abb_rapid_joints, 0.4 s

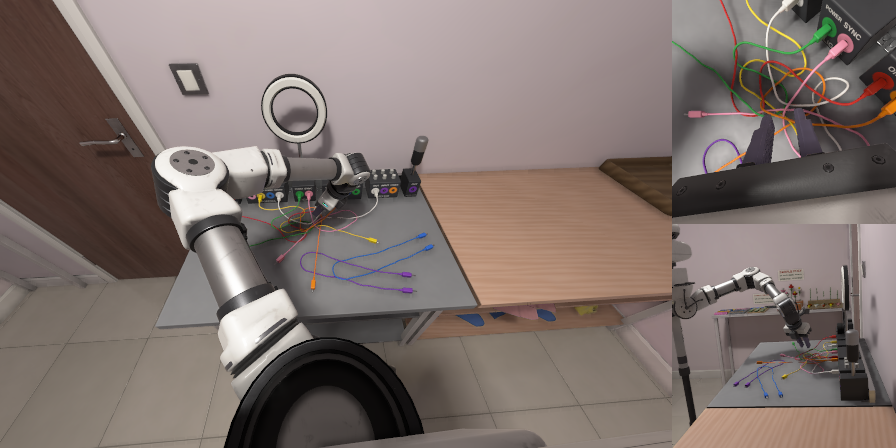R joints -37 108 108 104 103 88 -127, 789 -1 893, 27 46 -85, 87 -49 1, 26. Torso joints 621. Base. Camera 249 -8 1411, 67 -6 -74, -9 -100 0
MoveAbsJ [-36.8,107.8,107.6,103.7,102.6,87.5,-127.4], vmax, fine, tool0;
g_MoveTo 25.8;
Set_torso [621.0];
Set_base [0.0,0.0,0.0];

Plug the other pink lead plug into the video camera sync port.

MoveAbsJ [-37.9,107.1,107.8,102.2,96.6,94.0,-141.0], vmax, fine, tool0;
Set_base [0.2,0.0,0.0];
